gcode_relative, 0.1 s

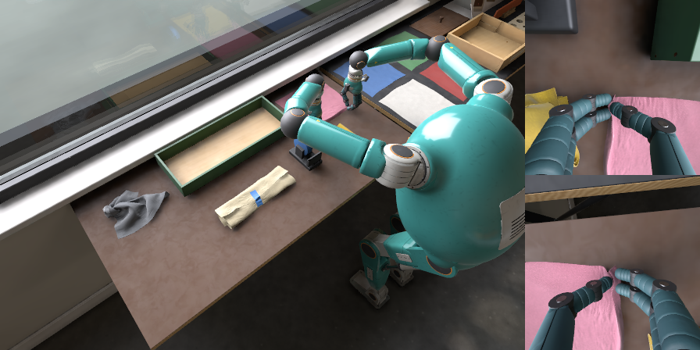R 558 -117 13, -1 0 -100, -100 0 1, 3, tips 0 -9 142, 12 11 143, -12 11 144. L 554 112 14, -2 -1 -100, 100 0 -2, 0, tips 0 5 139, 12 -10 142, -12 -9 142. Base. Camera -208 902 1119, 49 -34 -80, -59 -80 -2

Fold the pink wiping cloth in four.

T1 G91 G1 X0.0 Y0.0 Z0.0 A0.0 B0.0 C0.0 S5.5
T1 M100 (index) 0.0 0.2 1.2
T1 M100 (middle) 0.0 1.0 1.7
T2 G91 G1 X1.0 Y-0.9 Z-1.7
T2 M100 (thumb) 0.0 1.0 1.2
